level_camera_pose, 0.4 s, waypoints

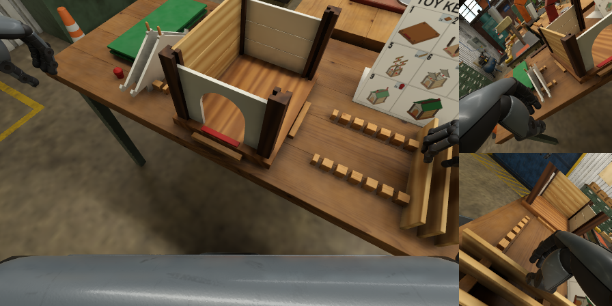R 482 448 241, 0 100 0, -87 0 50, 19, tips 17 29 123, 25 65 125, 6 65 125, -14 65 121. L -382 305 360, 0 100 0, -42 0 -91, 22, tips 17 -27 124, 25 -66 125, 6 -66 124, -14 -66 121. Base. Head 0 60. Camera 546, 0 87 50, 100 0 0
R621612310500600500413500550019t500500500i500500500m500500500r500500500 L405576340500600500458500409022t500500500i500500500m500500500r500500500 B500500500 E500500

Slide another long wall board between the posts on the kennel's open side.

R621621310500600500413500550019r500499500
